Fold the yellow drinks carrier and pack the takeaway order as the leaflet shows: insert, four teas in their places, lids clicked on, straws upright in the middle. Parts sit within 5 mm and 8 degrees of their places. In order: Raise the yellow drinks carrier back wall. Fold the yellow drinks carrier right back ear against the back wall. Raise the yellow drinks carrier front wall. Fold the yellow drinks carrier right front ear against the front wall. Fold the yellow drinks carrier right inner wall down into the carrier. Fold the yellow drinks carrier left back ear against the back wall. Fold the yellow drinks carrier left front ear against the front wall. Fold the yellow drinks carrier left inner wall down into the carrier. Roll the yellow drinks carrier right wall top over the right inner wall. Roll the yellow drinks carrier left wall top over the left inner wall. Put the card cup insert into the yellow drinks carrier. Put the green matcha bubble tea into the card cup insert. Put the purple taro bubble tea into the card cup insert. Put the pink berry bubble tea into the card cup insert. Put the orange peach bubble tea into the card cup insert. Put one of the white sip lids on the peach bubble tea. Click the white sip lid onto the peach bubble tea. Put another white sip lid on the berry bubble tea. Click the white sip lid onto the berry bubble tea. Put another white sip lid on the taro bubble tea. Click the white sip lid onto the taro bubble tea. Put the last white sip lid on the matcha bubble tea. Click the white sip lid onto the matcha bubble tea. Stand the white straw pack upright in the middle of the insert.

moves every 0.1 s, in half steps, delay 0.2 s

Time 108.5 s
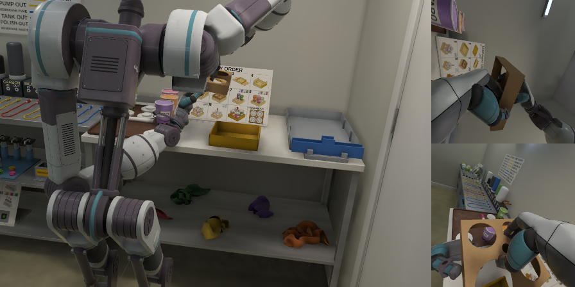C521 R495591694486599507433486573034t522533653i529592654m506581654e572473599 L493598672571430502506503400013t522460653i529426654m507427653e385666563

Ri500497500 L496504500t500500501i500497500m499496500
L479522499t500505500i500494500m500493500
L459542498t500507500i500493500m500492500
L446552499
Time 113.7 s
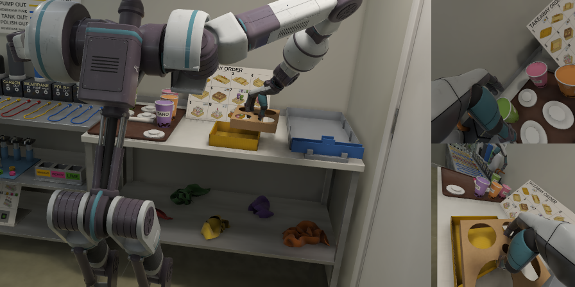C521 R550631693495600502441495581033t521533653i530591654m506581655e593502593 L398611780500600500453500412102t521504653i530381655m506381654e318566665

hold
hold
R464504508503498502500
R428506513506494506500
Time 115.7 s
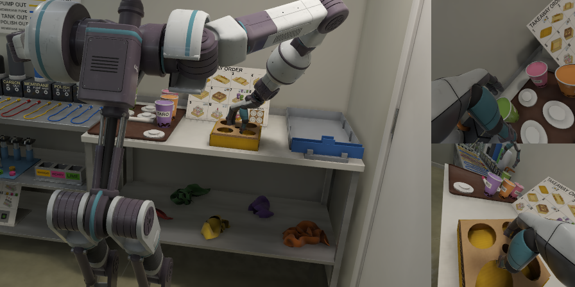C521 R531650695494600499437497577033t521533653i530591654m506581655e589513609 L398611780500600500453500412102t521504653i530381655m506381654e317566665

R498520503t500502500i500499500m500499500
Rt500499500i500501500m500501500
hold
Rt500499500i500501500m500502500
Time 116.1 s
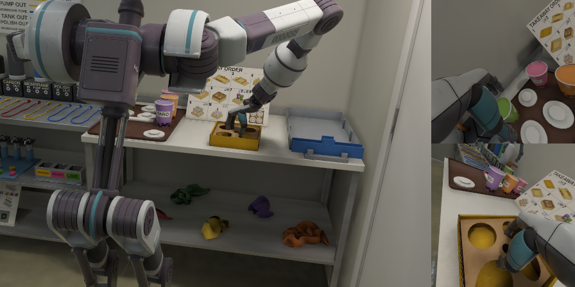C521 R530655696496600497437500577034t521532653i529592654m506581654e587515615 L398611780500600500453500412102t521504653i530381655m506381654e317566665

Rt500499500i500501500
Rt500497500i500503500m500504500
Rt500491500i500508500m500509500
Rt500486500i500511500m500515500
Rt500487500i500512500m500515500
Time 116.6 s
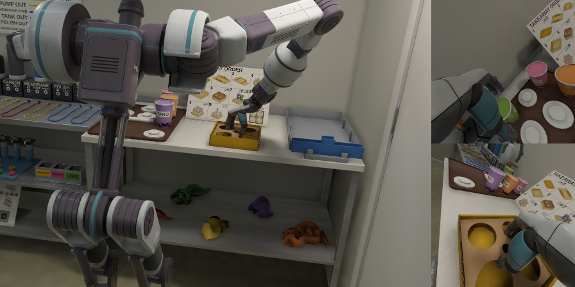C521 R530655696496600497437500577037t521531653i529593654m506583655e587515614 L398611780500600500453500412102t521504653i530381655m506381654e317566665

Rt500488500i500512501m500513500
Rt500491500m500509499
Rm500506500
Ri501500500
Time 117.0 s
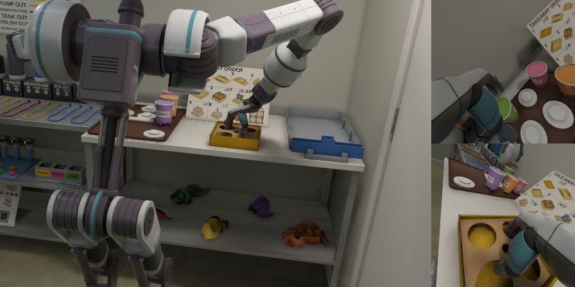C521 R530655696496600497437500577065t521517653i529606654m506599655e587515614 L398611780500600500453500412102t521504653i530381655m506381654e317566665

Ri500498499
Ri500497500
hold
Ri500498500
Ri500497500
R500496500t500498500i500499500m500502500 L499498502
R500476500 L498486506
R500450500i500501500 L495480516500502500500
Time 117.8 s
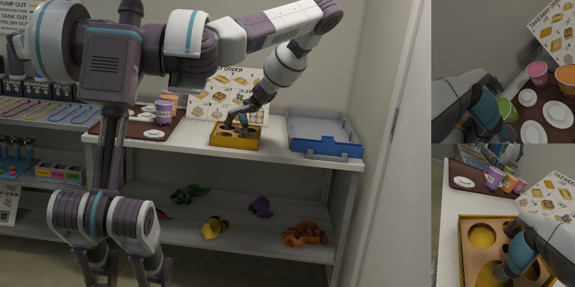C521 R530655696496600497437500577078t521509653i530608655m506607655e587515614 L398611780500600500453500412102t521504653i530381655m506381654e317566665

R499430502t500498500i500502500m500501500 L491498530500514500500
R502426497m500501500e492442476 L486528541500528500500
R517438477498498499500i500501500 L487550546500538500500
R537454457498496499500 L487554546500540500500
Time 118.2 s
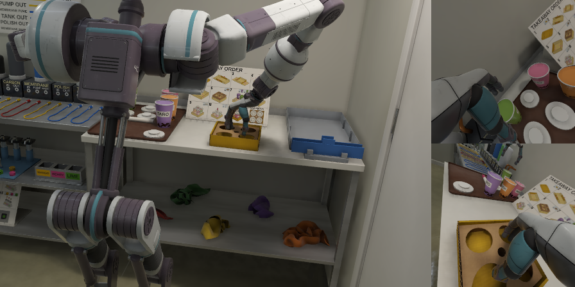C521 R531646696496600497437500577080t521508653i530608655m506608655e586508612 L397609783500600500450500413102t521504653i530381655m506381654e320566667

R552472433500496500500 L491550537500540500500
R564480422501494498500 L492536528500538500500
R566486414501494498500 L496518514502526501500
R565484416501494498500 L498506506
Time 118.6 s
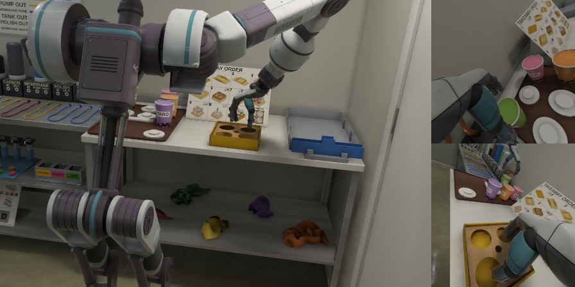C521 R537636688497600497435500576082t521507653i530609655m506609655e589500600 L394620792500600499428500430102t521504653i530381655m506381654e330570672

R563486415498494499500
R563486415498492499500
R564486417499492497500
R565488420499494497500 L502500501500500500500
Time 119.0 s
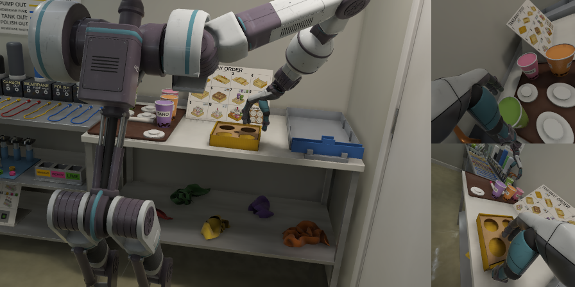C521 R550632671498600499432499573082t521507653i530609655m506609655e596499579 L394622794500600500421500439102t521504653i530381655m506381654e336571674

R566486418499494497500
R567486417498494499500 L500500500
R567484417499494497500
R565486420498494496500
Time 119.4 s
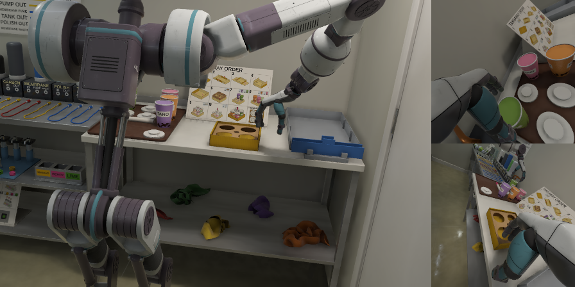C521 R564630654499600500429499570082t521507653i530609655m506609655e598498558 L394622794500600500421500439102t521504653i530381655m506381654e336571674

R544490445
R521498478
hold
hold
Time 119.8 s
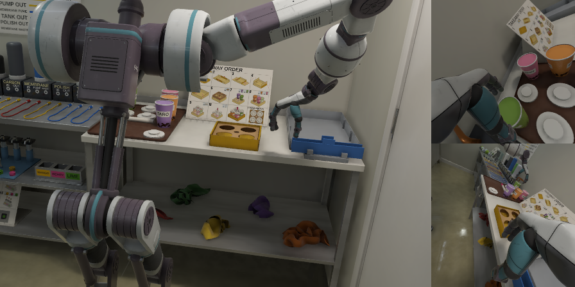C521 R575627640500600501427499568082t521507653i530609655m506609655e597496544 L394622794500600500421500439102t521504653i530381655m506381654e336571674

hold
R501498498
L499496497
R502498497
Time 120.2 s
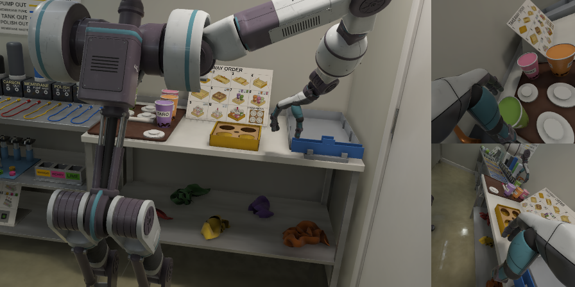C521 R576627639500600499426501568082t521507653i530609655m506609655e597495544 L394622794500600500421500439102t521503653i530381655m506381654e335571674

R501498498
hold
hold
hold
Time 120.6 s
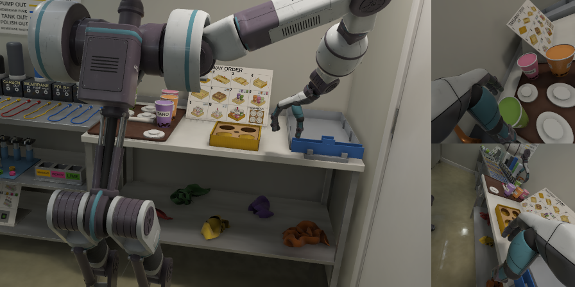C521 R577626638500600499426501568082t521507653i530609655m506609655e596495544 L394622794500600500421500439102t521503653i530381655m506381654e335571674

L500520500
L502542501e506512502
L502558501
L501554503
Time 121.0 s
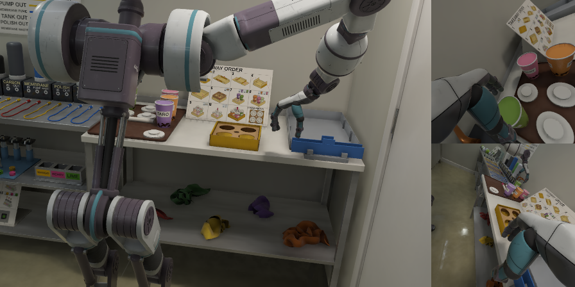C521 R576626638500600499426501568082t521507653i530609655m506609655e596494544 L394624794500600500421500439102t521504653i530381655m506381654e335571674

L500548500
L500536500
L500520500
L500508500
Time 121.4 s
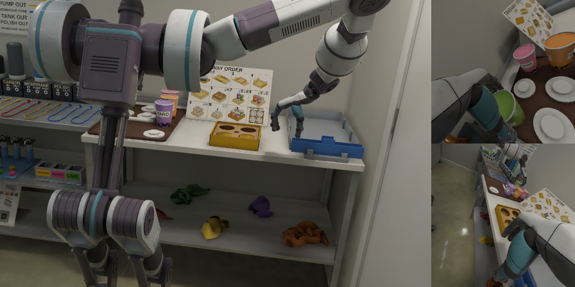C521 R576626639500600499426501568082t521507653i530609655m506609655e596495544 L394635794500600500421500439102t521503653i530381655m506381654e337576674

hold
Lt500499500i500501500m500502500
Lt500495500i500505500m500505500
hold
Lt500496500i500505500m500505500
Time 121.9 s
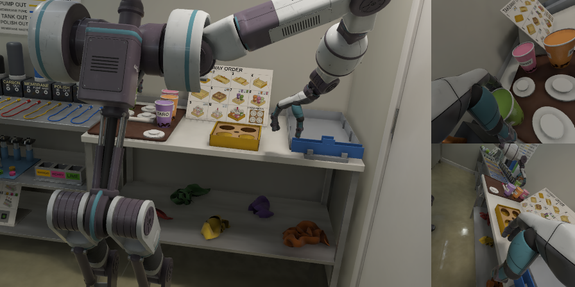C521 R576626639500600499426501568082t521507653i530609655m506609655e596495544 L394636794500600500421500439101t521503653i530382655m506381654e338577674

Lt500496500i500505500m500505500
Lt500496500i500505500m500505500
Lt500496500i500505500m500505500
Lt500496500i500505500m500505500
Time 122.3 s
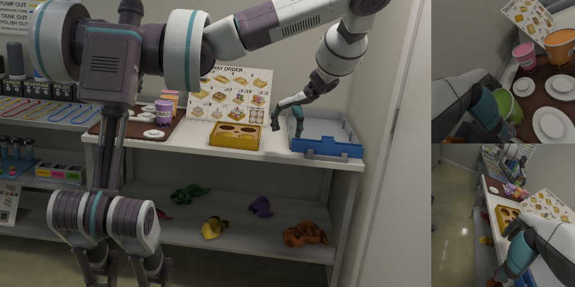C521 R576626639500600499426501568082t521507653i530609655m506609655e596495544 L394636794500600500421500439088t521497653i530389655m506388654e338577674

Lt500496500i500505500m501500500
Lt500496500i500499500m500499500
Lt500496500i500498500
Lt500496500
Lt500496500
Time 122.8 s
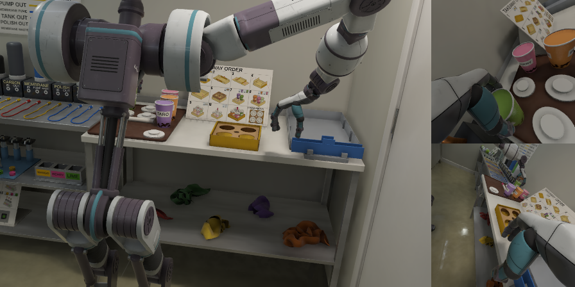C521 R576626639500600499426501568082t521507653i530609655m506609655e596495544 L394636794500600500421500439080t521491653i530392655m506390654e338577674

Lt500498500i500503500m500501500
Lt500493500i500507500m500504500
Lt501488500i499510500m500506500
Lt501487499
Lt501486499i499510500m500506499
Li500510500
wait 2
L500468500
L500434500497498501500
L499396502e487448506
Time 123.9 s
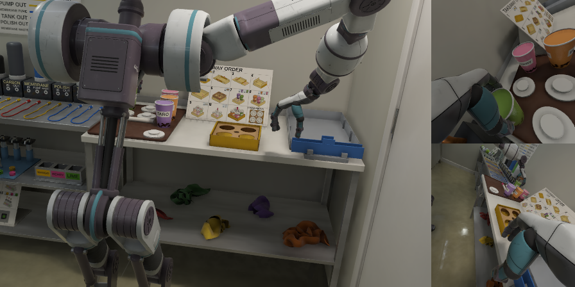C521 R576626639500600499426501568082t521507653i530609655m506609655e596495544 L394637794500600500421500439075t522489653i530393655m506392654e338577674

L502382497e487444506
L511376493e486444503
L526386485e489452502
L552416469e487468499
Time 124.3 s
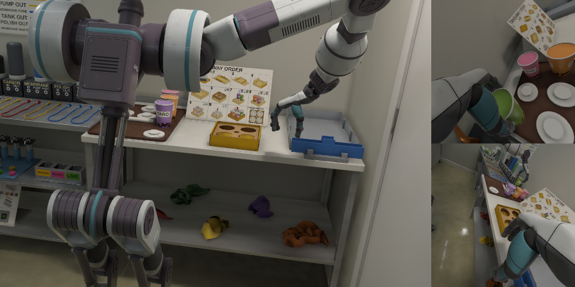C521 R576626639500600499426501568082t521507653i530609655m506609655e596495544 L394620794500600499421499438075t522489653i530393655m506392654e335569675

L579448453500500500500e486486496
L598478441e490500496
L602490439t499486499e497504498
L604496440e504506500
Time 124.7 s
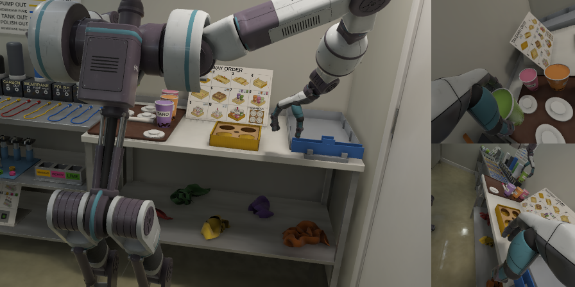C521 R576626639500600499426501568082t521507653i530609655m506609655e596495544 L404602788500600499421499438075t522489653i530393655m505392654e333562675

L604496440e510504504
L604498440e516504505
L603496437e521504508
L603496437e525504509
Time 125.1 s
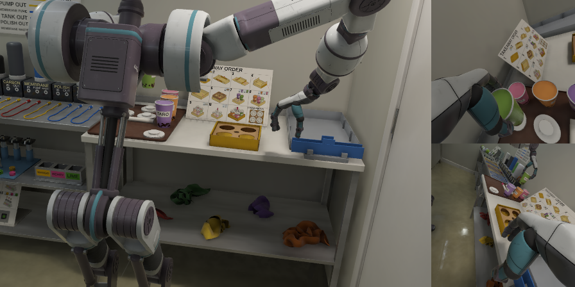C521 R576626639500600499426501568082t521507653i530609655m506609655e596495544 L425601776499600499421499438075t521489653i530394655m505392654e333563675

L602498439e530502512
L604496440e536502514
L604496440e540500516
L603498437501502498500e544500516
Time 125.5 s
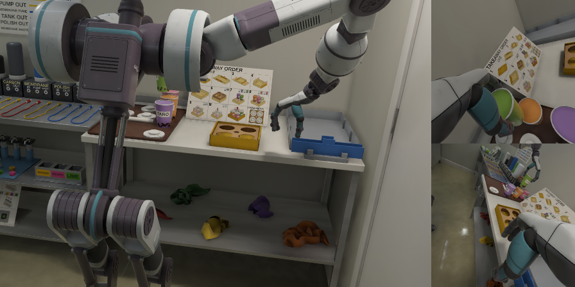C521 R576626639500600499426501568082t521507653i530609655m506609655e596495544 L443602765499600499421499438075t521489653i530394655m505392654e338564677

L602496439e547500515
L602494439e553496517
L602498439t501485500
L602496439
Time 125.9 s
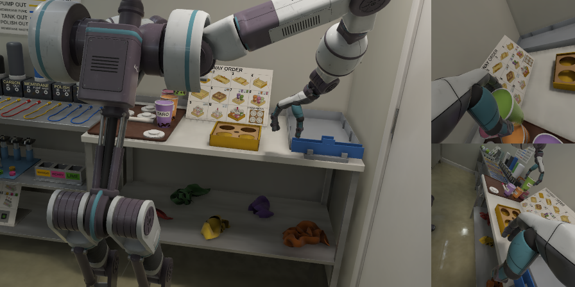C521 R576626639500600499426501568082t521507653i530609655m506609655e596494544 L467601751500600500421500439075t521489653i530394655m505392654e347564680

L604494440
L603500437e571498514
L603506437e574498511
L601512441e576504508
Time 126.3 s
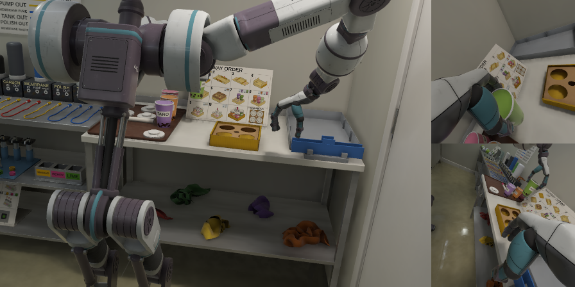C521 R576626639500600499426501568082t521507653i530609655m506609655e596494544 L488601739500600499421500439075t521489654i530394655m505392654e360564683

L601520441e579510505
L598530441e579516502
L598532441e581516499
L596532442501500498500e581516495
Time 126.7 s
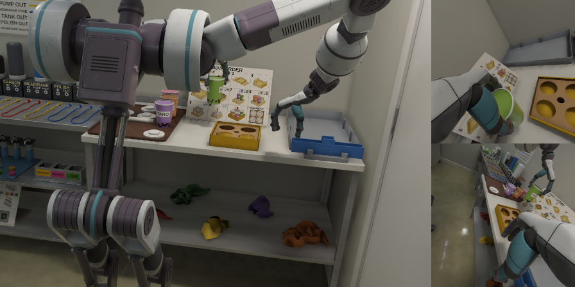C521 R576626639500600499426501568082t521507653i530609655m506609655e596494544 L509604727500600499421499439075t521489654i530394655m505392654e376565685

L597534440e584516491
L597536440e586518488
L596534442e587518486
L583528451e576514484
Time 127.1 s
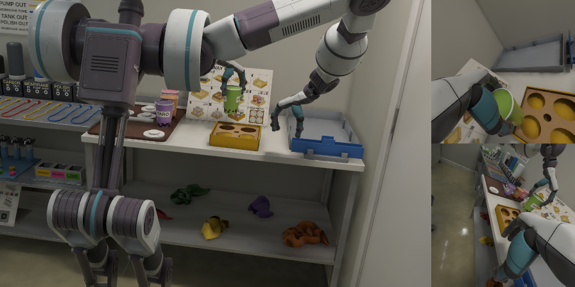C521 R576626639500600499426501568082t521507653i530609655m506609655e596494544 L528612715500600499421499439075t521489654i530394655m505392654e393568684

L568522460e562512485
L538510477e536506492
Le511504498
hold
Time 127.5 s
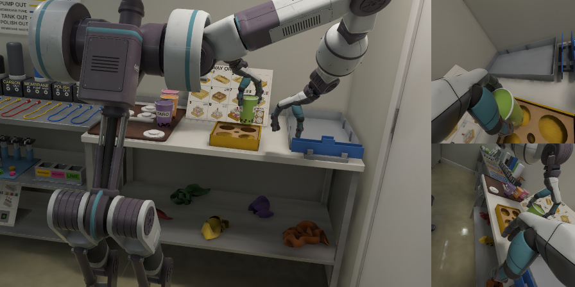C521 R577626639500600499426501568082t521507653i530609655m506609655e596494544 L546618705500600499421499439075t521489654i530394655m505392654e409571681

hold
hold
hold
L501498498
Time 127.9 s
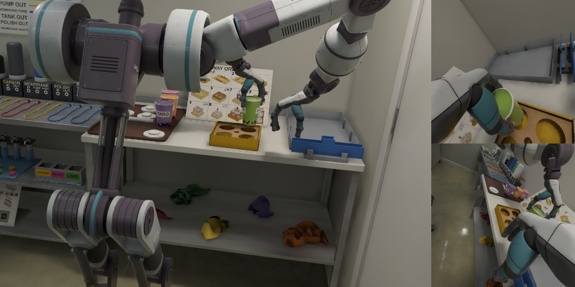C521 R576626639500600499426501568082t521507653i530609655m506609655e596495544 L547619704500600500421500439075t521489654i530394655m505392654e411572681

L501500498
hold
Lt502485499i499509500m501505500
hold
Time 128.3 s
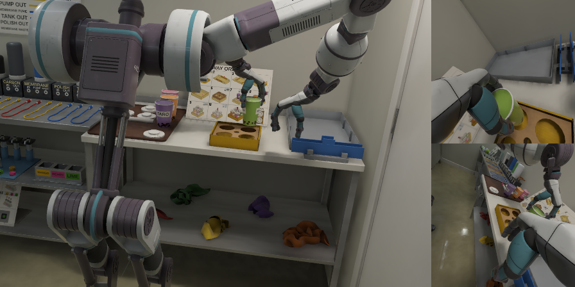C521 R577626639500600499426501568082t521507653i530609655m506609655e596495544 L548620704500600500421500439075t521489654i530394655m505392654e411572681

hold
L499524497
L499554497
L498574499e499536490
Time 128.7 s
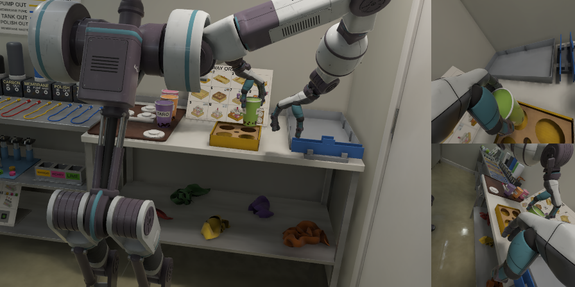C521 R576626639500600499426501568082t521507653i530609655m506609655e596495544 L548620704500600499421500439075t522488654i530393655m506392655e411572681

L500564500e501530491
L500548500e500522493
L499532497t500486499e500518496
Le501506498
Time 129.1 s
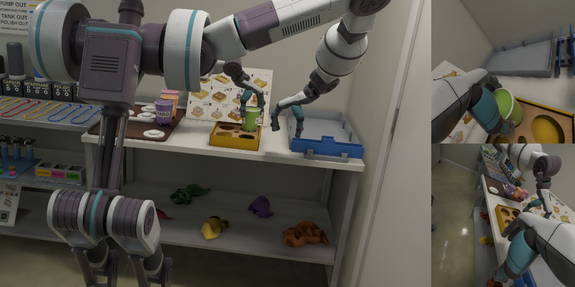C521 R576626639500600499426501568082t521507653i530609655m506609655e596494544 L548631703500600499421500439075t522488654i530393655m506392655e411579679

L498500499
hold
hold
L500502500
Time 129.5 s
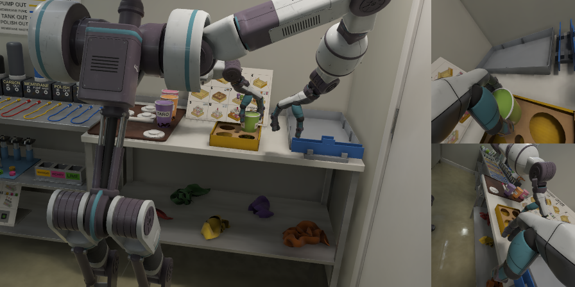C521 R576626639500600499426501568082t521507653i530609655m506609655e596494544 L548637703500600500421500439075t522488654i530393655m506392655e411581678

L500506500
hold
hold
hold
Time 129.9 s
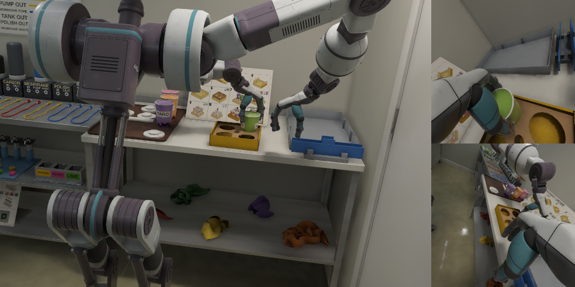C521 R576626639500600499426501568082t521507653i530609655m506609655e596495544 L548637703500600500421500439075t522488653i530393655m506392655e411581678

L500498500
hold
Lt499486499
hold
L500496500
hold
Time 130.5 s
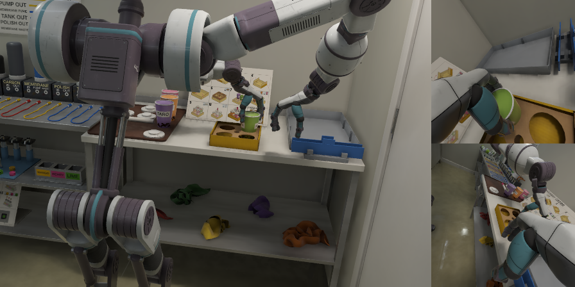C521 R576626639500600499426501568082t521507653i530609655m506609655e596495544 L548637703500600500421500439075t522488653i530393655m506392655e411581678

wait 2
Lt500487499
L500500500t500494500i500504500m500502500
Lt501500500i500499500m500499500
Lt500501500
Li500499500m500499500
Lt500501500i500499500m500499500
